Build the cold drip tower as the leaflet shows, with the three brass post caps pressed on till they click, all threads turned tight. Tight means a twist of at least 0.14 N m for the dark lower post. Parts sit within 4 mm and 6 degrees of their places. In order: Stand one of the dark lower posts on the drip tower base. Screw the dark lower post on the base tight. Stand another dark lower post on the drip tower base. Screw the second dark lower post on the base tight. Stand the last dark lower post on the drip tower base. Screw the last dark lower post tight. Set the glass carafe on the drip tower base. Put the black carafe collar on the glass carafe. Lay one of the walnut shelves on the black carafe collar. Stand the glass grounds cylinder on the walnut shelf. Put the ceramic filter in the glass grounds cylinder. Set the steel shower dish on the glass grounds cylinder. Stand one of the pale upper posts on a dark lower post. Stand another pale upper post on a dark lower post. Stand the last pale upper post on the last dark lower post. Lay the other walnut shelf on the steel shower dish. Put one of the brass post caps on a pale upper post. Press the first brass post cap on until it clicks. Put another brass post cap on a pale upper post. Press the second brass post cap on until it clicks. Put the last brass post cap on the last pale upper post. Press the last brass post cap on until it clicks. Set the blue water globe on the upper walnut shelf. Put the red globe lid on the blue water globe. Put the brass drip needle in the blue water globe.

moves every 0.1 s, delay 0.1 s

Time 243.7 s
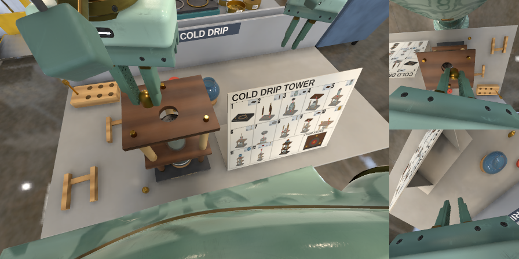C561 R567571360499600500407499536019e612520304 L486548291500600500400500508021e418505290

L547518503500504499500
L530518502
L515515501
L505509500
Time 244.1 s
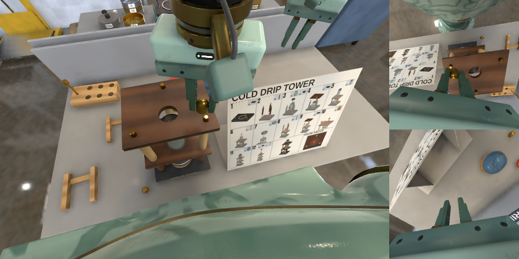C561 R567571360499600500407499535019e612520304 L503556293500600500401500513021e431509294

hold
hold
L500500500
L500500500
hold
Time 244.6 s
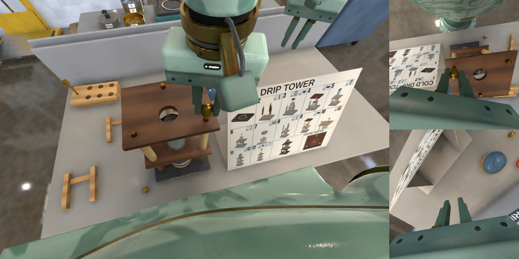C561 R567571360499600500407499535019e613520304 L504557293501600500401501513021e431510294

L500500499
L500502499501500500500
L500504499
L500504500
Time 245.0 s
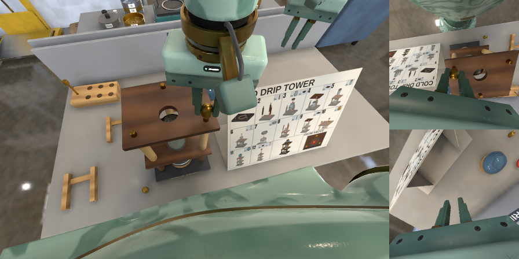C561 R567571360499600500407499536019e613520304 L504558293501600501401501513021e431510294

L499503500
L499503499
L499504499
L500504499
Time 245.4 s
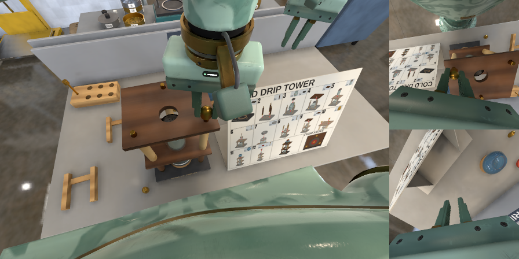C561 R567571360499600500407499535019e613520304 L504560293501600501401501513021e431511295

L500504499
L500505499
L500505500
L500504500
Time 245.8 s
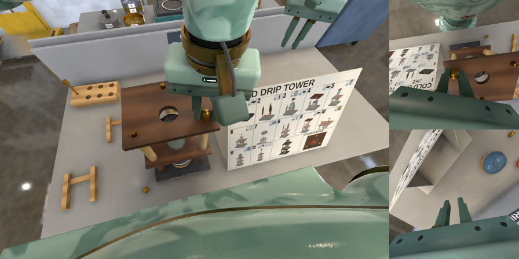C561 R567571360499600500407499535019e613520304 L504562293501600501401501513021e431512295

L500504499
L500504499
L500503499
L500499499
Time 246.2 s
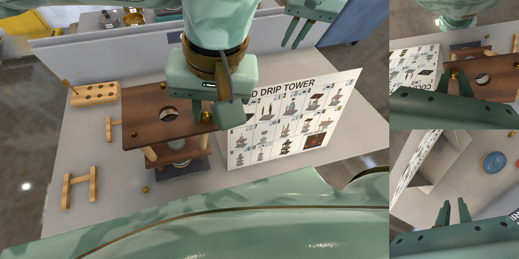C561 R567571360499600500407499535019e613520304 L504564293501600501401501513021e431513295

hold
L500500500
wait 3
L500500500500500500510
L500500500500500500507
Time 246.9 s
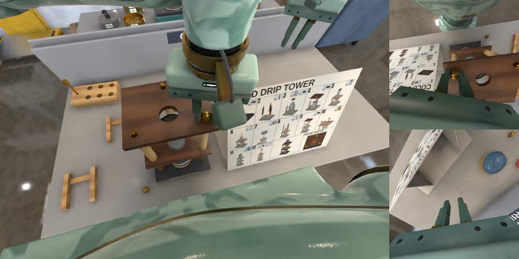C561 R567571360499600500407499535019e613520304 L504564293501600501401501513026e431513295

hold
hold
L500498499
L500492499
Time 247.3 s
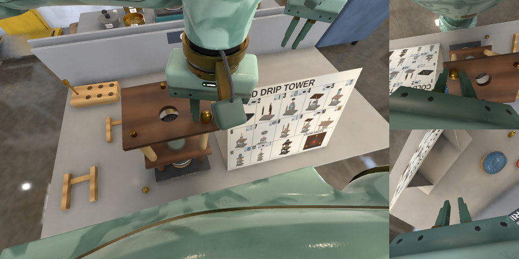C561 R567571360499600500407499535019e613520304 L504564293501600501401501513028e431513295

L500486499
L500484499
L499486499
L499492500
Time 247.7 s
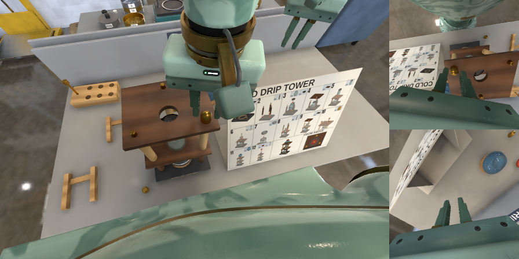C561 R567571360499600500407499536019e613520304 L504558293501600501401501513028e431509294

L500497500
hold
L500500499500500500472
L500500499
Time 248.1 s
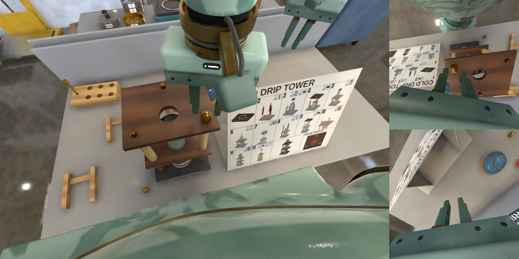C561 R567571360499600500407499535019e613520304 L504557293501600501401501513010e431509294

hold
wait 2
L500503500
L500507500
L500509499
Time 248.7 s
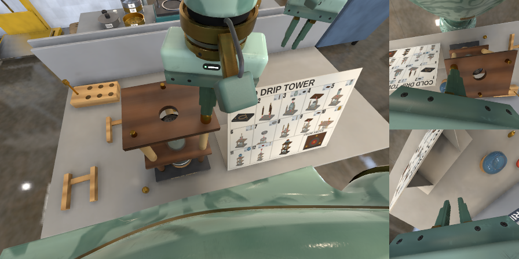C561 R567571360499600500407499535019e613520304 L504558293501600501401501513000e431510294

L500508499
L499510500500500501500
L499512500
L499512500
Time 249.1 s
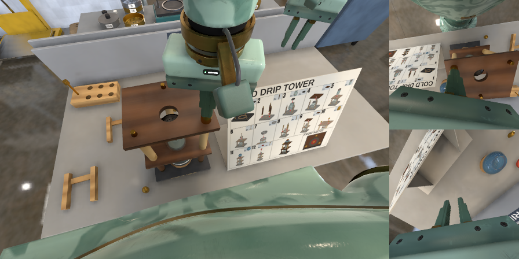C561 R567571360499600500407499536019e613521304 L504559293501600501401501513000e431510295

hold
hold
L499501500
L498489500
L494469500
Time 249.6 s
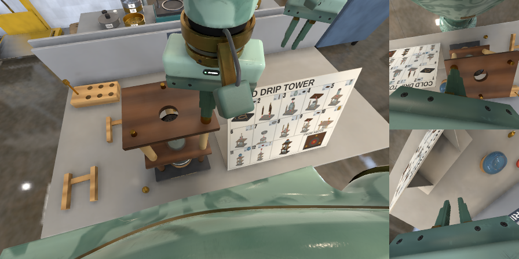C561 R567571360499600500407499535019e613520304 L504558293500600501401500513000e431509294

L487454498
L472455497
L457461497
L446471497
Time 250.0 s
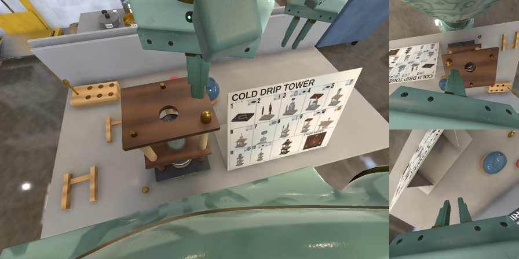C561 R567571360499600500407499535019e612520304 L495541292500600501401500513000e421498287

L440481497
L438488496e446501473
L439492496
L446494497
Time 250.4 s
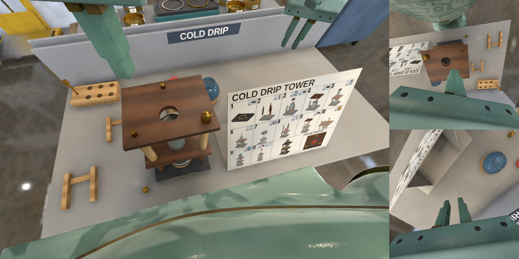C561 R567571360499600500407499535019e613521304 L470533291501600501401501513000e398497275

L454495498
L467496498
L479496499
L489497499
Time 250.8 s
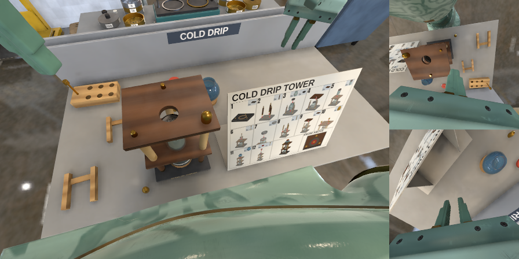C561 R567571360499600500407499536019e613521304 L452531290501600501401501513000e387498265

hold
hold
hold
hold
B500500501
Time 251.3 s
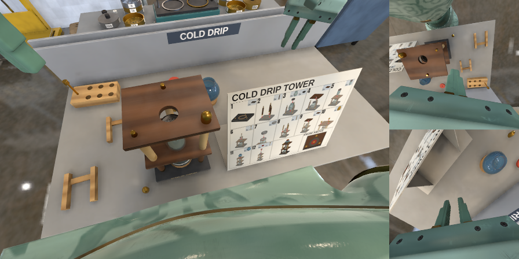C561 R567571360499600500407499536019e613521304 L450531290500600501401500513000e386498264

B500500509
B499501524
B497501540
B496502553
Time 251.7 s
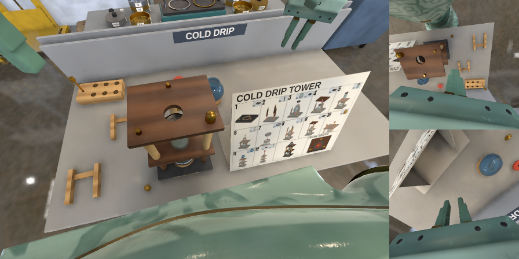C561 R567571360498600500407499535019e612521303 L450531290500600501401500513000e386498264

B496502563
B496502567
L500500500 B496502566
B497502561
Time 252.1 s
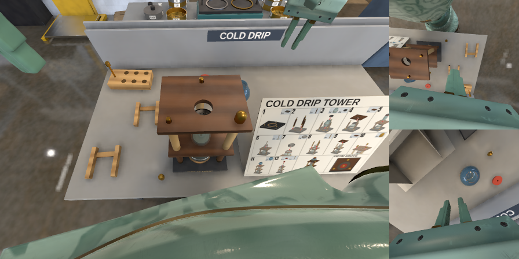C561 R567571360499600500407499535019e613520304 L450531290500600501401500513000e386498264

B497501552
B498501539
B499501522
hold
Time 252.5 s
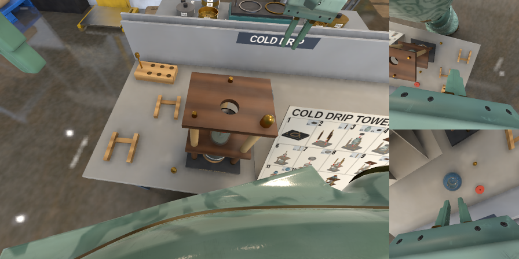C561 R567571360499600500407499536019e613520304 L451531290500600501401500513000e387498265

hold
hold
hold
hold
